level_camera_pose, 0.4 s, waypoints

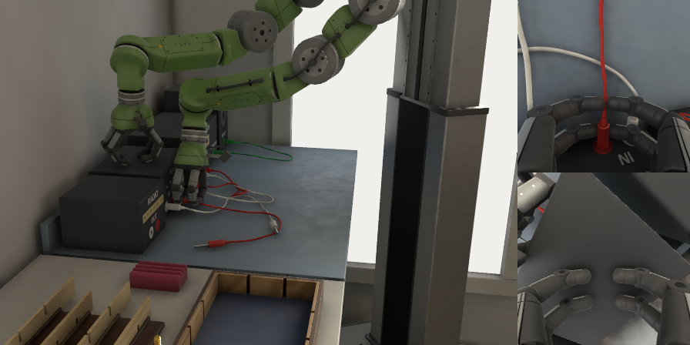R -290 438 1395, -6 99 11, -88 0 -47, 23, tips 18 -21 129, 18 18 129, -18 22 131, -18 -22 131. L -159 532 1359, -7 96 -29, -16 -29 -94, 1, tips 19 11 128, 18 -7 128, -18 -13 129, -18 13 128. Base. Camera 546, 0 31 95, 100 -1 0
R427609599494599511412500453023t500500500i500500500m500500500r500500500 L460633590493596471484471406001t500500500i500500500m500500500r500500500 B500500500

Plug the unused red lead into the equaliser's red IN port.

R427610599494599512412500453036t500497503i500510504m500501500r500499500 L460633590493596471484471406028t500511502i500485503m500491501r500509502
